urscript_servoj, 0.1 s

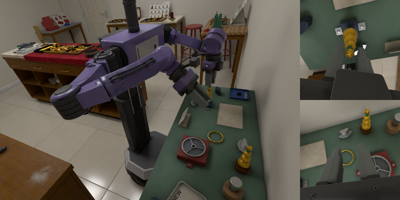R joints 90 69 100 134 30 87 38, 517 -202 217, 72 7 -68, 10 -99 0, 28. L joints 67 22 122 103 6 156 174, 456 48 145, 0 0 -100, -20 -98 0, 26. Torso joints 775. Base. Camera 662 -667 578, -53 61 -58, 81 58 -13
servoj([1.5739, 1.2055, 1.7384, 2.3392, 0.5297, 1.5270, 0.6558]) # right
rq_move(178) # right
servoj([1.1723, 0.3766, 2.1232, 1.7999, 0.1071, 2.7167, 3.0317]) # left
rq_move(186) # left
set_torso([0.775])
set_base([0.000, 0.000, 0.0000])

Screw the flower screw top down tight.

servoj([1.1716, 0.3762, 2.1239, 1.7990, 0.1059, 2.7174, 3.0306]) # left
rq_move(197) # left
set_base([0.000, 0.000, 0.0001])
